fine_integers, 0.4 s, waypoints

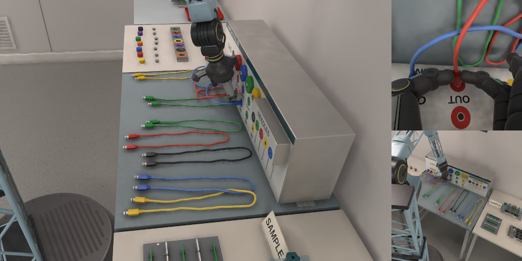R 742 -200 896, 40 -3 -92, 30 95 10, 8, tips 0 -17 157, 30 94 177, 0 15 162, -30 95 176. Camera 34 -1026 1566, 44 65 -62, 84 -54 3
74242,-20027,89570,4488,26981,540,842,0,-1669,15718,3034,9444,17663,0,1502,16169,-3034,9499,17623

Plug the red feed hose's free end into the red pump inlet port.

73412,-19684,89631,4665,26938,526,1139,0,-1881,15654,3034,9433,17672,0,1641,16200,-3034,9375,17676
